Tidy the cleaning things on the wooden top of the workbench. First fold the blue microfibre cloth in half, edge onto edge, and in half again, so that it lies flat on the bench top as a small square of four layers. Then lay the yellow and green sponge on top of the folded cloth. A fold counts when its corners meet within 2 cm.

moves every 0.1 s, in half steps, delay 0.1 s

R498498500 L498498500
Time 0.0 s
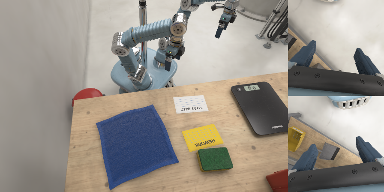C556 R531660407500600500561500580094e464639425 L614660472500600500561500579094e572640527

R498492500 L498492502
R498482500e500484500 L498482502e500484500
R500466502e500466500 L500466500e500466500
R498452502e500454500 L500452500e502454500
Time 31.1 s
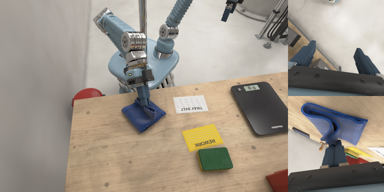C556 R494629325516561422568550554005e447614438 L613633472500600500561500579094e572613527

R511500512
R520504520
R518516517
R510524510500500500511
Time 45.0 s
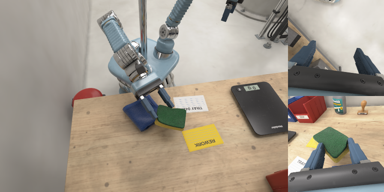C556 R505617315547533418413501450057e452612437 L613633472500600501561500579094e572613527

R425512583500530502500e527488623
R437538570502524502500e536494605
R451558551502518502500e534500579
R469562529502510502500e523500544
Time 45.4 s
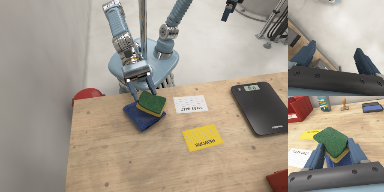C556 R493623329532533411406500466057e458611459 L614633472500600500561500579094e572613527

R484548513502506500500e512500518
R493526504502502500500e505500503
hold
hold
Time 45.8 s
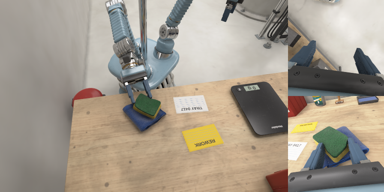C556 R491630331530533411405500468057e459611462 L614633472500600500561500579094e572613527

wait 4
R500498500
hold
R498498500
hold
hold
hold
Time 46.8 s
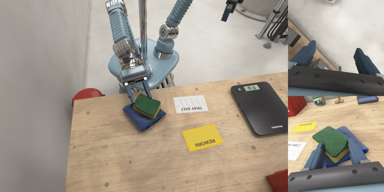C556 R491630330530534411405500468057e459611461 L614633472500600500561500579094e572613527

R498498500500500500523
hold
hold
R500496502
R498496502500500500514
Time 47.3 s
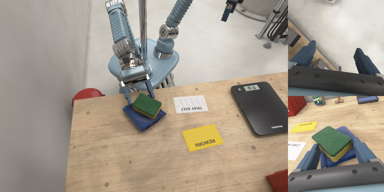C556 R491630330530534411405500468080e459611461 L614633472500600500561500579094e572613527

R499496504
R495490513
R491482526
R486468540
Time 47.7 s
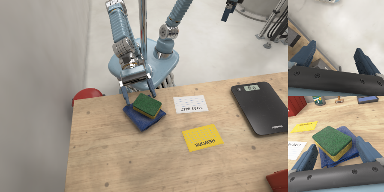C556 R490630331530534411405500468094e459611462 L614633472500600500561500579094e572613527

R482452553
R481434557
R479424557
R483426546e527504531
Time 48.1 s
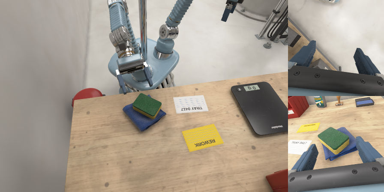C556 R487619342530534411405500468094e461614474 L614633472500600500561500579094e572613527

R489436535
R492456522
R494478509
hold
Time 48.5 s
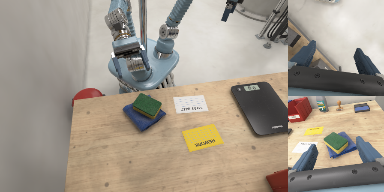C556 R485608348530534411405500468094e465614476 L614633472500600500561500579094e572613527

hold
hold
hold
hold
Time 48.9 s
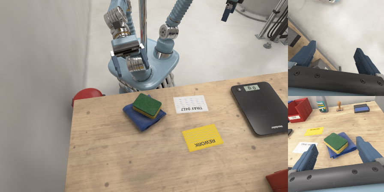C556 R485608348530534411405500468094e465614476 L614633472500600500561500579094e572613527

hold
hold
hold
hold
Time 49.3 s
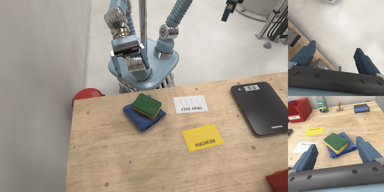C556 R485608348530534411405500468094e465614476 L614633472500600500561500579094e572613527

hold
hold
hold
hold
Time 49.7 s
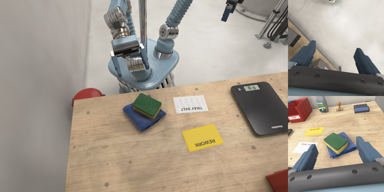C556 R485608348530534411405500468094e465614476 L614633472500600500561500579094e572613527

done
